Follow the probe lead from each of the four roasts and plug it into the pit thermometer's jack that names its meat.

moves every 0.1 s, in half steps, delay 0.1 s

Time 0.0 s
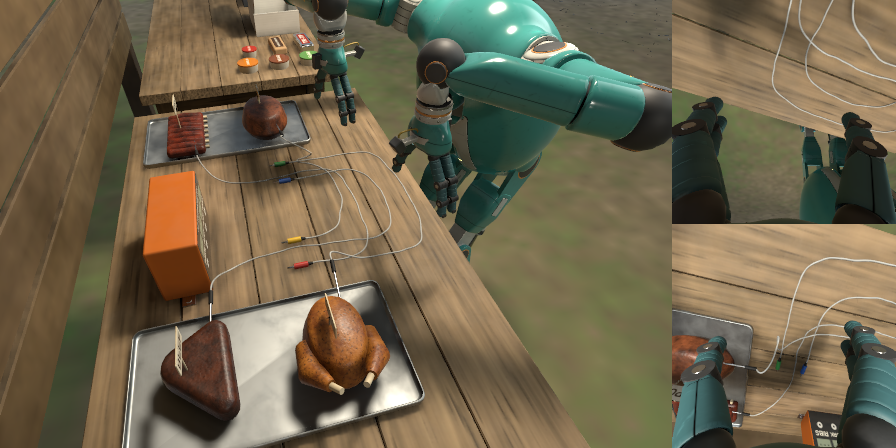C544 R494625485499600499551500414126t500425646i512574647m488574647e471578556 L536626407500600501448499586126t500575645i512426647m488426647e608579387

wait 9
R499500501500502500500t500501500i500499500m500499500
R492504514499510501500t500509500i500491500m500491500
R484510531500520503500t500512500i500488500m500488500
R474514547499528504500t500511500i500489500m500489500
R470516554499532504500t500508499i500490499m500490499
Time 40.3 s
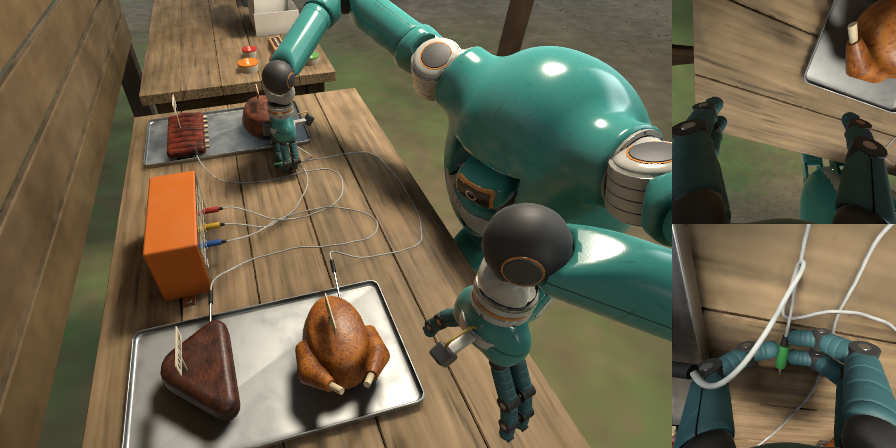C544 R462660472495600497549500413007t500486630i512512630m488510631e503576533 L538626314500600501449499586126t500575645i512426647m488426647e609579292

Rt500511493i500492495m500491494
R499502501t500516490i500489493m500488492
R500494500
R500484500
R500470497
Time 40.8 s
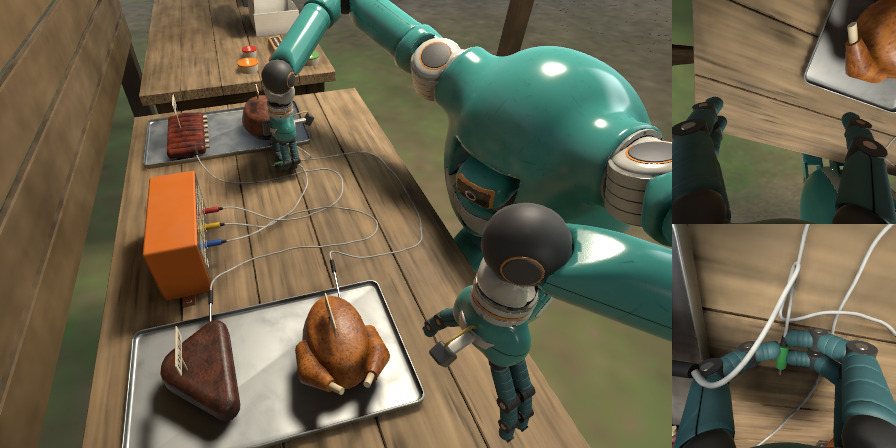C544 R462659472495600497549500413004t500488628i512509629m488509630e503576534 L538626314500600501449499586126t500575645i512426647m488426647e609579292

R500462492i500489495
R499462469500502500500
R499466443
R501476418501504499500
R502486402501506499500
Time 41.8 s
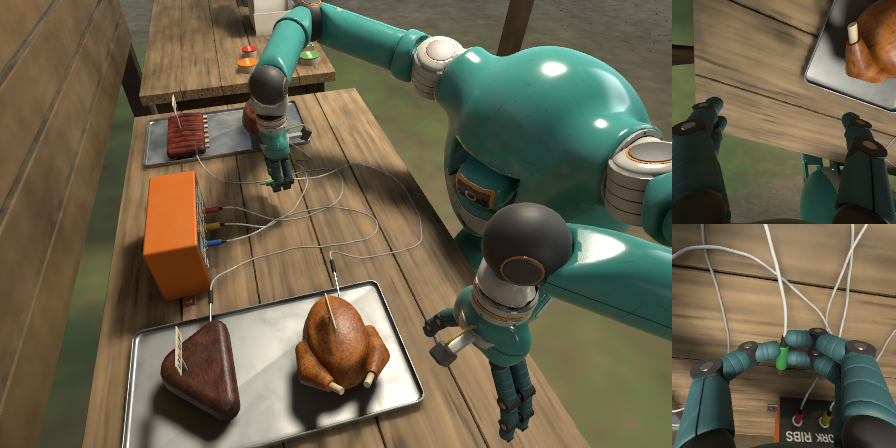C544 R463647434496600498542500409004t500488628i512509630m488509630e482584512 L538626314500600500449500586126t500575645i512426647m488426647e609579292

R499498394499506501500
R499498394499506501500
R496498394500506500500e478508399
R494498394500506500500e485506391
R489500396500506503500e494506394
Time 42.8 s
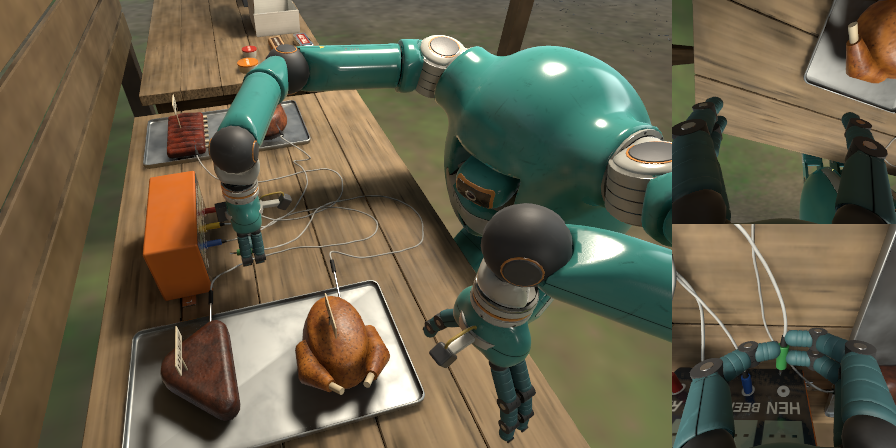C544 R455648384496600499532500405004t500488628i512509630m488509630e472592460 L538626314500600501449500586126t500575645i512426647m488426647e609579292

R472506492
R483504498
R493502499
hold
R500500500
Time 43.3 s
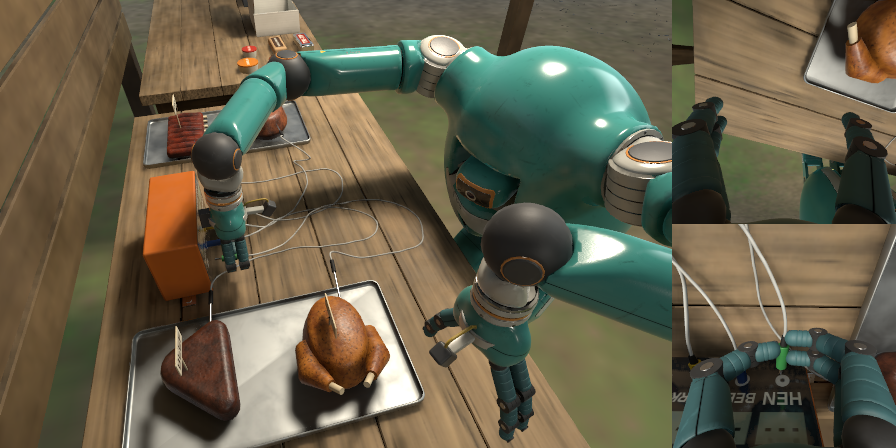C544 R449649382495600498532500405004t500488628i512509630m488509630e473593456 L538626314500600501449499586126t500575645i512426647m488426647e609579292

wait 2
R496502499500490500500
R490504499500484500500
R489504497500488500500
R489502497
R491500497
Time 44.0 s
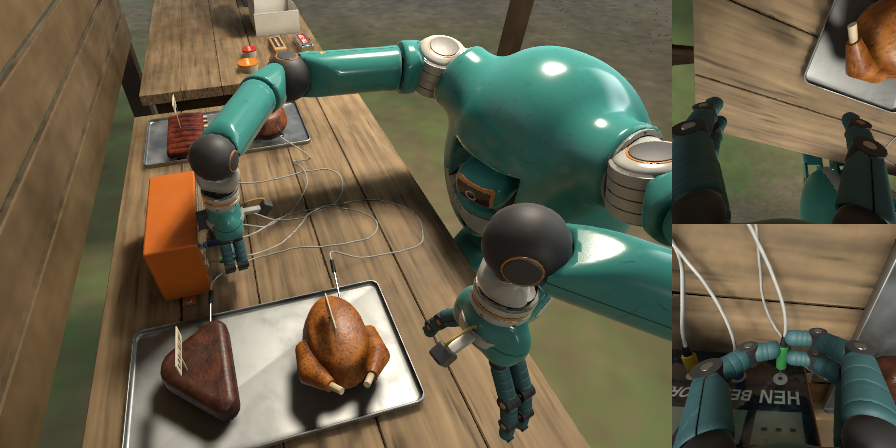C544 R447650382495600498539500408004t500488628i512509630m488509630e473593455 L538626314500600501449499586126t500575645i512426647m488426647e609579292

R491500497
R490500496
R490500496
R487498496
R484498496
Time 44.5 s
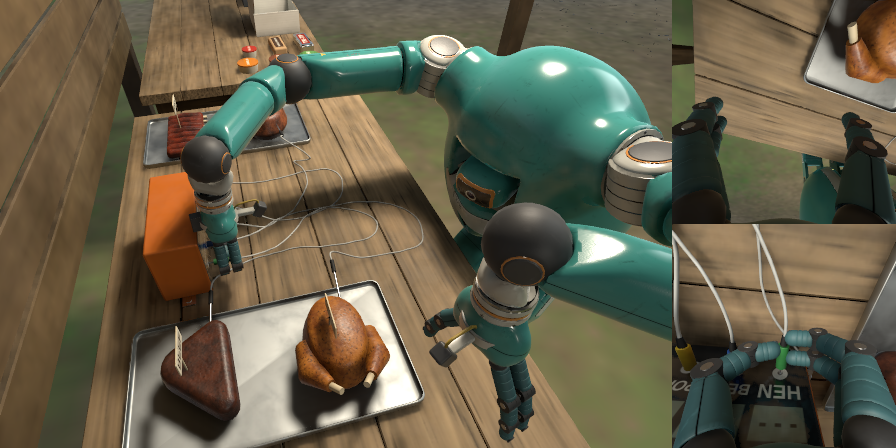C544 R445650381495600498539500408004t500488628i512509630m488509630e473594453 L538626314500600501449499586126t500575645i512426647m488426647e609579292

R480498495
R480500495
R476498496
R474500495
R479500496
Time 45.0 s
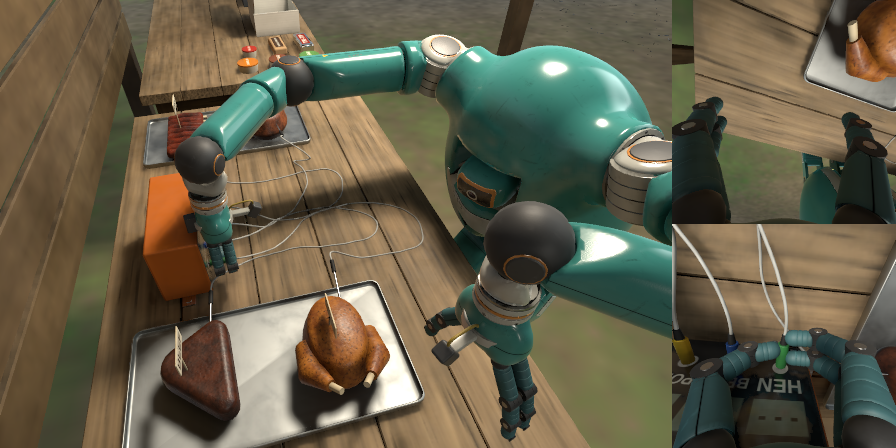C544 R443650381495600498539500408004t500488628i512509630m488508630e474594451 L539625314500600500449499586126t500575645i512426647m488426647e609579292

R482500496
hold
hold
R491502497
R499502501
R501502501
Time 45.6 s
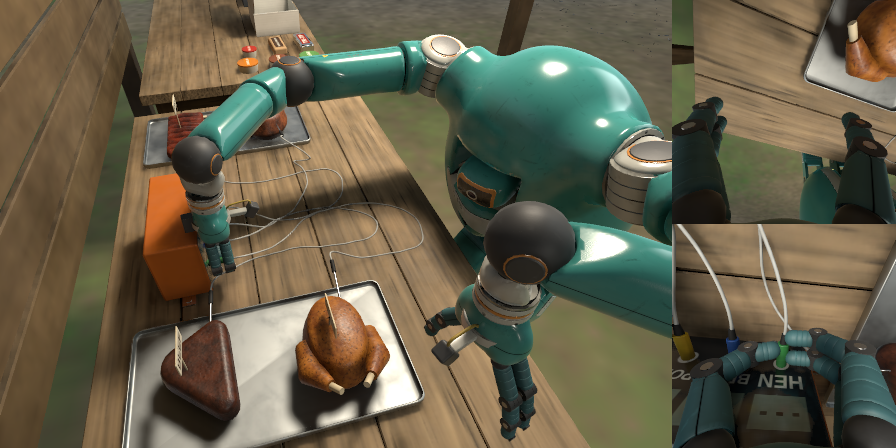C544 R442650381495600498539500408004t500488629i512509630m488508630e474594451 L538625314500600500449499586126t500575645i512426647m488426647e609579292

R503502500
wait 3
Rt500513492i500491494m500489494
Rt500506496i500497497m500496497
Rt500498500i500505500m500505500
Rt500495501i500507501m500508501
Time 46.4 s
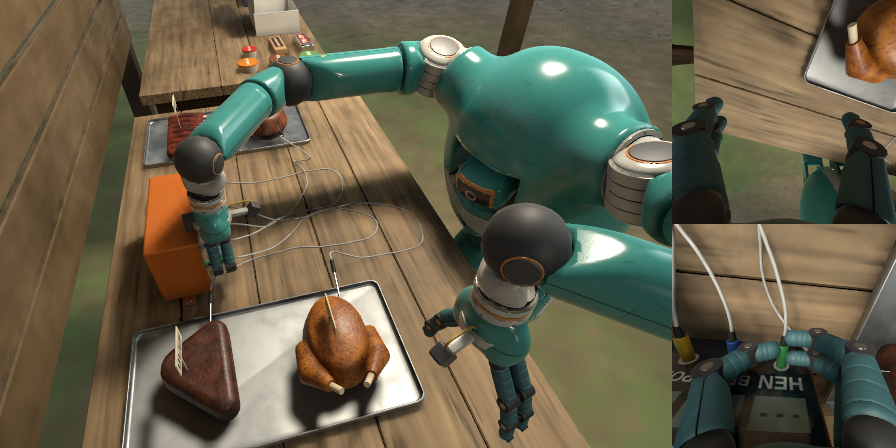C544 R443650381495600498539500408004t500488629i512509630m488509630e474594452 L538626314500600501449499586126t500575645i512426647m488426647e609579292

Rt500495501i500507501m500508501
Rt500495501i500504501m500505501
Rt500498500m500502500
hold
R499494501t500501500m500499500
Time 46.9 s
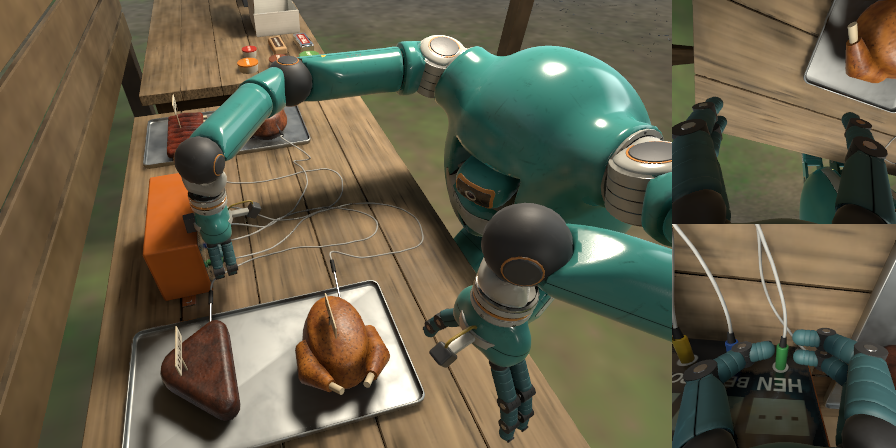C544 R443650381495600498539500408018t500482629i512516631m488517631e474594452 L538626314500600501449499586126t500575645i512426647m488426647e609579292

R500484500
R500476500
R501470501
R507464507t500492500i500508500m500509500e499474510
R516458515t500483502i500517502m500517502
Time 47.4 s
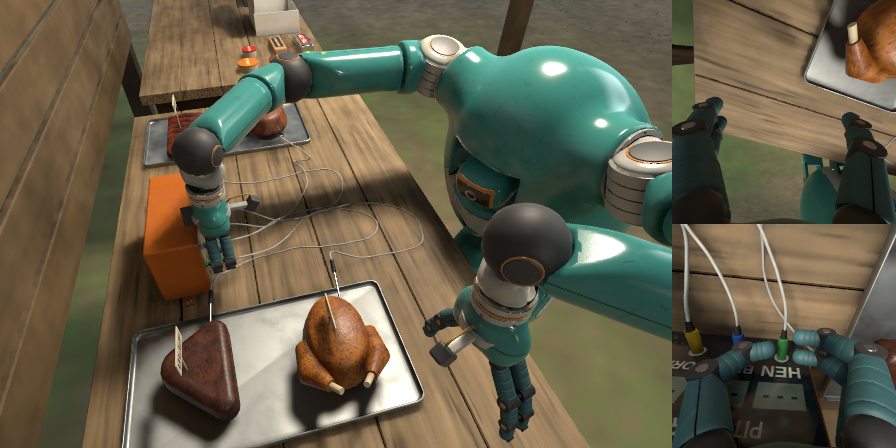C544 R443645381495600498539500408016t500483629i512516631m488516631e474592452 L538626314500600501449499586126t500575645i512426647m488426647e609579292

R528460532t500481507i500520507m500520507
R542472549t500486507
R549482561
R552488567i500502502
R548492563500500497500
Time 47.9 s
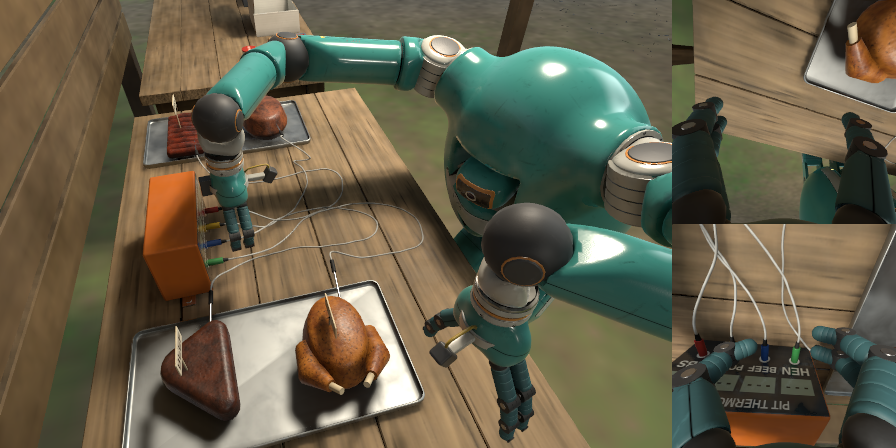C544 R452637391494600498539500408057t500462636i512537637m488537638e472586465 L538626314500600501449499586126t500575645i512426647m488426647e609579292

R542496554
R533496543e504488545
R528496532
R519496521
R509500511
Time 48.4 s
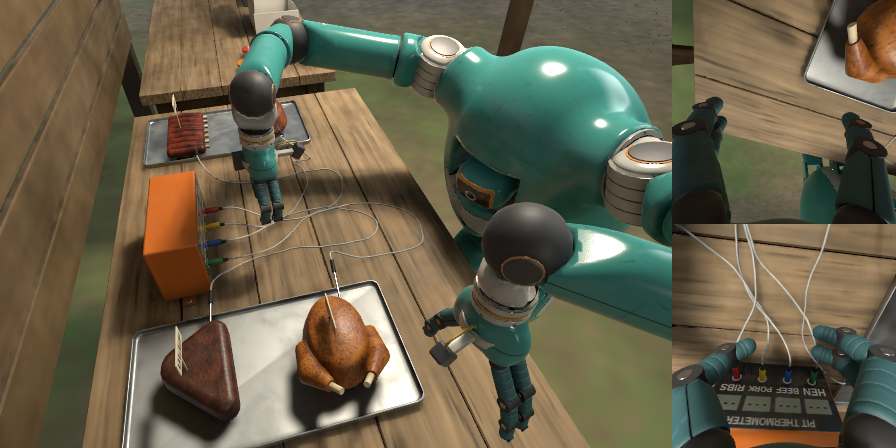C544 R462635404495600497539500408058t500462637i512537638m488537638e472584481 L538625314500600501449499586126t500575645i512426647m488426647e609579292

hold
hold
hold
hold
hold
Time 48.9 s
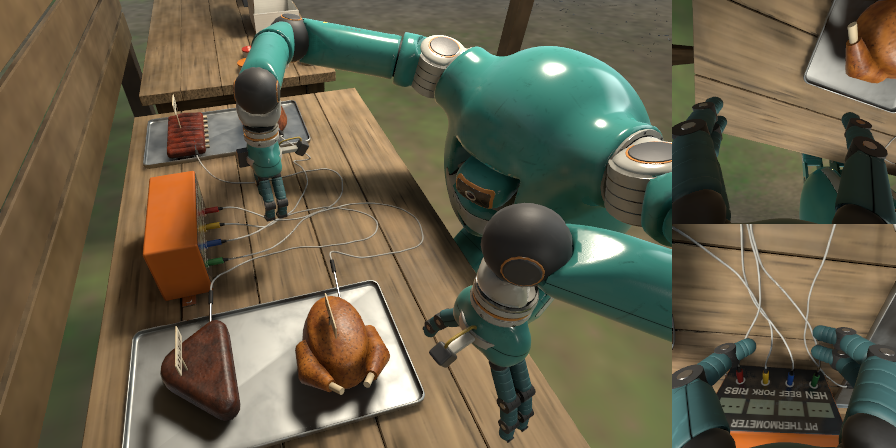C544 R463635406495600498539500408058t500462637i512537638m488537638e472584482 L538626314500600501449499586126t500575645i512426647m488426647e609579292

hold
hold
hold
hold
hold
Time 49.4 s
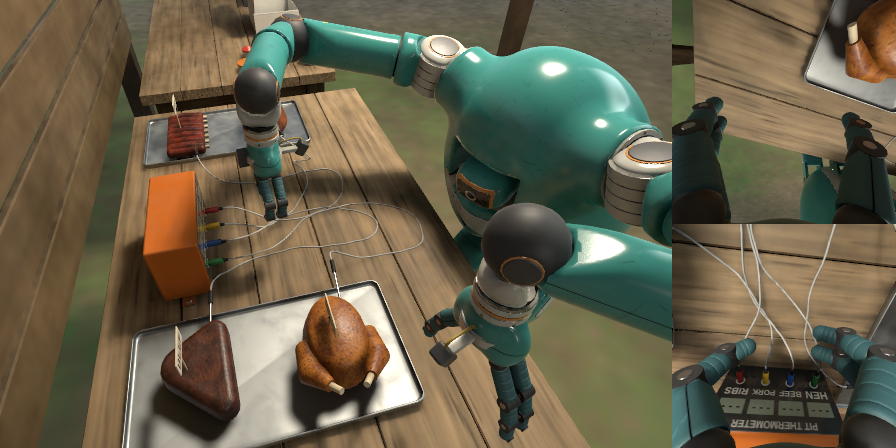C544 R463635406495600498539500408058t500462637i512537638m488537638e472584482 L538626314500600501449499586126t500575645i512426647m488426647e609579292

done
